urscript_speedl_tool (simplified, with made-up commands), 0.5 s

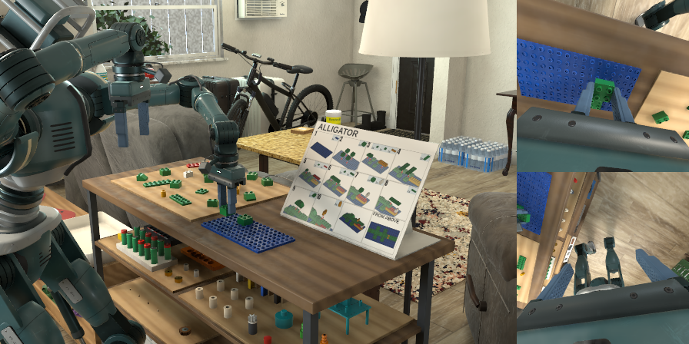R -274 263 1241, 0 100 0, -18 0 -98, 110. L -92 524 1506, 0 100 1, -63 -1 77, 30. Base. Camera 590, 0 27 96, 100 1 0

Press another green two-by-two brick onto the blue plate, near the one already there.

right: speedl(in_tool([0.000, 0.000, 0.000, 0.00, 0.00, 0.00]), a=5)
right: rq_move(0)
left: speedl(in_tool([0.014, -0.009, 0.016, 0.01, 0.01, 0.01]), a=5)
left: rq_move(255)
set_base([0.000, 0.000, 0.000])
